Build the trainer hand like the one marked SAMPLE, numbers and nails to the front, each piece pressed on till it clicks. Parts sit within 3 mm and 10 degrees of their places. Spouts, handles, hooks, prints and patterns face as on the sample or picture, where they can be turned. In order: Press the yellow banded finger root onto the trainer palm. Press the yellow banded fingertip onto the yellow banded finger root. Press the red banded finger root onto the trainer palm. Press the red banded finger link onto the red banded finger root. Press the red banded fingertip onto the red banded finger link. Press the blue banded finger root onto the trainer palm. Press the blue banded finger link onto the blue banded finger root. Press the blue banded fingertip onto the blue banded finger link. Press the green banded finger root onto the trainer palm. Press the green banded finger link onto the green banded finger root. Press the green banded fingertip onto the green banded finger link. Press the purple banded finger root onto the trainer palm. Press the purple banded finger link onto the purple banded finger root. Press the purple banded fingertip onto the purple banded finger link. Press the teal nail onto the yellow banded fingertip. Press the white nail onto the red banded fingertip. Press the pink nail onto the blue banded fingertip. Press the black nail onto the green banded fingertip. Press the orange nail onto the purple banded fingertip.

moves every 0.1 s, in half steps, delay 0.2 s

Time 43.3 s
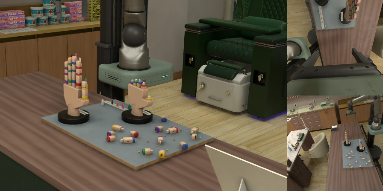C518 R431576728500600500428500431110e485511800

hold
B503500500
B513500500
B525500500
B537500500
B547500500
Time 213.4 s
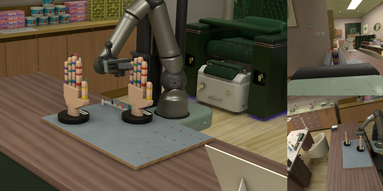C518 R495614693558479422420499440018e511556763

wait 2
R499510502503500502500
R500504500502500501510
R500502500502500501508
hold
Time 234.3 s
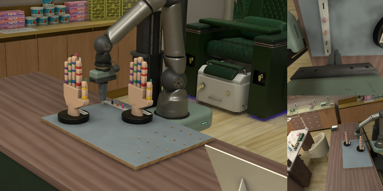C518 R463658724500600500431500428001e529553762

R544414488500506500500
R553414483501506498500
R561418476501504498500
R560420470500506500500
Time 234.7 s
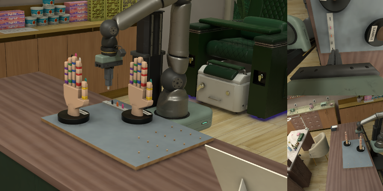C518 R470641722500600500428500430001e542552765

R561424463500506500500
R563426457501506498500e537506508
R559428452500506497500e526506502
R555432447498506499500e512502501
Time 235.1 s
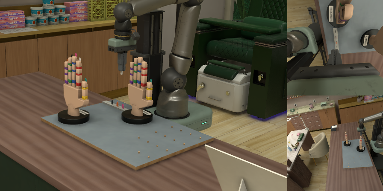C518 R484623715499600500426500433001e555553769

R553434440500504500500e497498498
R549438432500506500500e484496491
R544442425498506499500e468494483
R539448422500506497500e454494478
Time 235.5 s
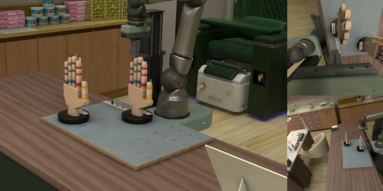C518 R496607702499600500423500436001e558554770

R532466419501506498500
R524484423500504500500
R514502448498502499500
R505516476
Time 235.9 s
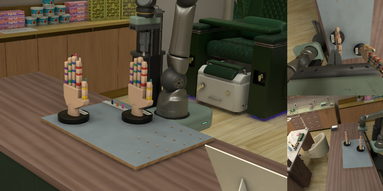C518 R504598685500600501420500440001e548552764

R500516493
R500510497
hold
hold
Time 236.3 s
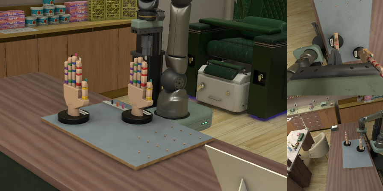C518 R506600680500600500419500441001e542552762

hold
R499506502
R499510502499502502500
R500514500
R500516500
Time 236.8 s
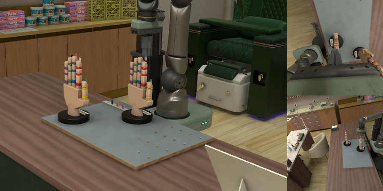C518 R506601680500600500419500441001e542552762

R500518500
R500520500
R500520500
R500522500
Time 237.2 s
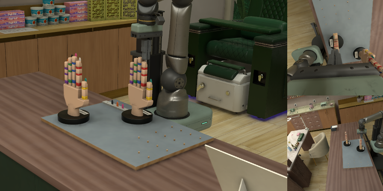C518 R506604680500600500419499441001e543552762

R500528500
R500532500
R498530499
hold
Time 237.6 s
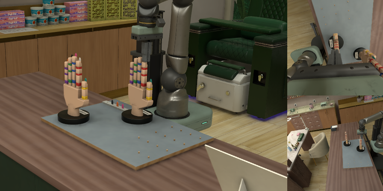C518 R506606680499600499419499441002e543552762

hold
R498516499501500498500
R498504499500500500510
R499502502499500502506
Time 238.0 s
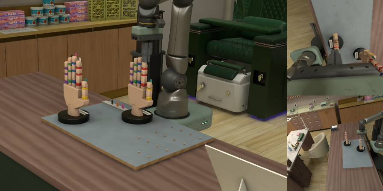C518 R506606680499600499419498441001e544552763

R499500502
R500496500
R500488500500500500508
R500480500
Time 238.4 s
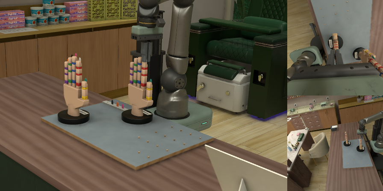C518 R506606680498600498419497442005e544552763

R500478500
hold
R500496500
hold
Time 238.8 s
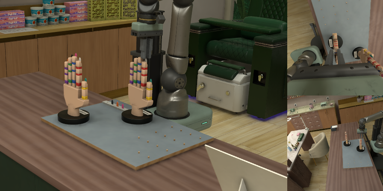C518 R506602680498600498419497442013e544552763

hold
R492492511
R478486526501498498500
R463492545e524500508
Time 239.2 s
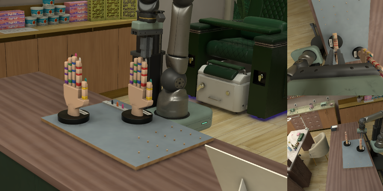C518 R506602680498600498419497442013e544552763

R451506561500496500500e534502511
R447518570502496501500e532504514
R446530572502496501500
R451544568500496500500
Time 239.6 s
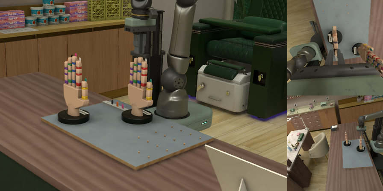C518 R498601689499600498420498440013e549552765

R457556563501496498500
R467570550503496500500
R475582539502496501500
R488588526502496501500e502500497
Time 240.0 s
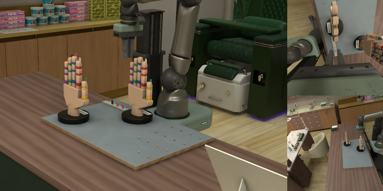C518 R487610704500600498422499438013e553553767

R495592516500496500500e496498492
R498594509500496500500e485498494
R501594506502496501500e476498492
R504590501502496501500e470496490
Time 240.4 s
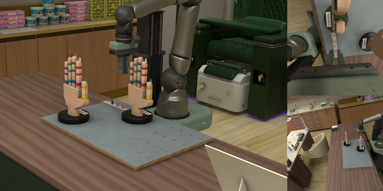C518 R484630711500600499424499435013e553553767

R503584500500496500500e464496488
R500562500
R500538500
R501518498
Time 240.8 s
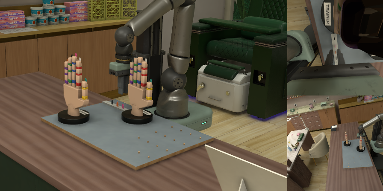C518 R484650711500600500426500433013e546552765

R500506500
hold
R500500500
hold
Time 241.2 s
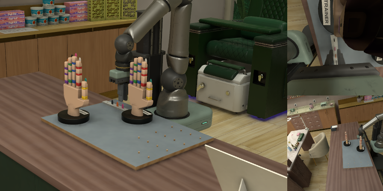C518 R484655711500600500426500432013e543552764

hold
R500504500500506500500
R500510500501510498500
R500516500501508498500
R500522500500506500500
R500522500
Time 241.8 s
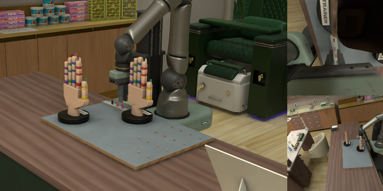C518 R484656711500600500424500435013e542552764

R500518500
R500510500
hold
hold
